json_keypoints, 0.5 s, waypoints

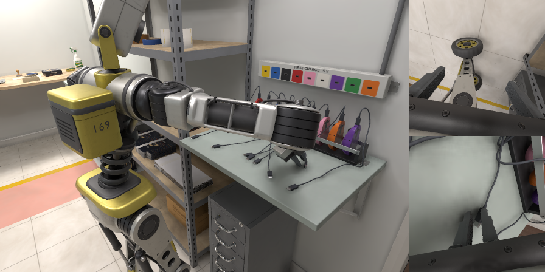R 449 -439 943, 51 -26 -82, 73 -37 57, 15. L 145 336 523, -23 -31 -92, 96 -24 -16, 110. Base. Camera -333 -665 1408, 68 59 -43, 64 -77 -3
{"right": {"points": [387.6, -407.9, 1041.3, 436.1, -432.2, 932.8, 462.0, -445.2, 953.0]}, "left": {"points": [172.0, 373.2, 633.7, 207.0, 320.3, 512.9, 82.4, 351.4, 533.2]}, "base": [0.0, 0.0, 0.000]}

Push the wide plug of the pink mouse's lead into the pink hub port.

{"right": {"points": [375.6, -401.5, 1068.3, 417.9, -422.6, 955.0, 456.2, -441.9, 984.9]}, "base": [-0.1, 0.0, 0.000]}
